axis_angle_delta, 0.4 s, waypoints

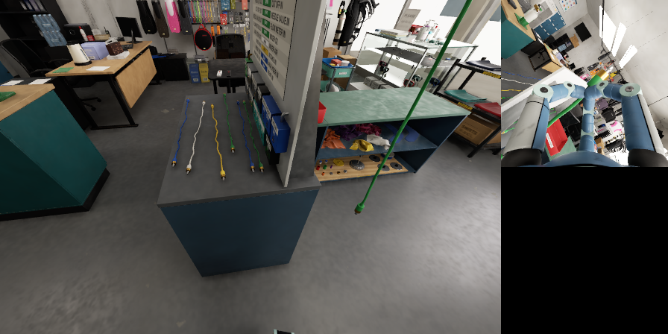R 449 32 663, 52 84 16, 68 -52 51, 0, tips 0 -6 134, 7 4 128, -4 10 135. Base. Head 12 44. Camera 63 228 543, 71 15 -69, 21 -98 0

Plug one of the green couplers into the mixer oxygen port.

position: 0.0 -0.1 0.0; gripper: 1.5; thumb: 0.0 2.0 -1.7; index: -1.6 -1.0 -1.5; middle: 2.2 -2.0 -2.7
base: -0.7 1.1 -1.0
